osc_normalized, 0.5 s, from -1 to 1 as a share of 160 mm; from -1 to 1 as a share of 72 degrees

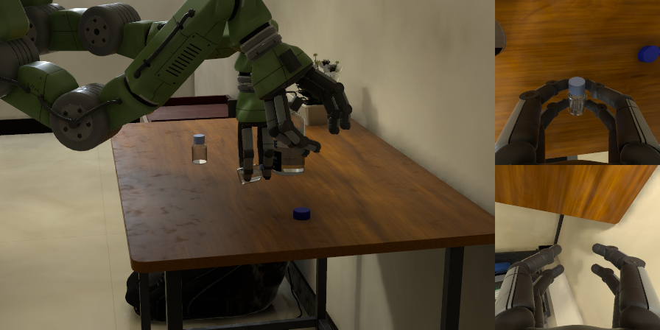R 560 -430 182, 52 -25 -82, 83 36 42, 45, tips 18 -31 147, 18 30 147, -18 30 147, -18 -31 147. L 515 -152 48, 0 -8 -100, -8 -99 8, 16, tips 19 15 146, 18 -18 146, -18 -21 147, -18 20 146. Camera 215 -1587 481, 19 94 -28, 98 -20 -1

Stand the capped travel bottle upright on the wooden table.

[0.000, 0.000, 0.000, 0.000, 0.000, 0.000, 0.27, 0.000, 0.000, 0.000, 0.000, 0.000, 0.000, 0.000, 0.000, 0.000, 0.000, 0.000, 0.000, 0.171, -0.063, 0.183, -0.149, -0.361, -0.159, 0.98, 0.000, 0.000, 0.000, 0.000, 0.000, 0.000, 0.000, 0.000, 0.000, 0.000, 0.000, 0.000]
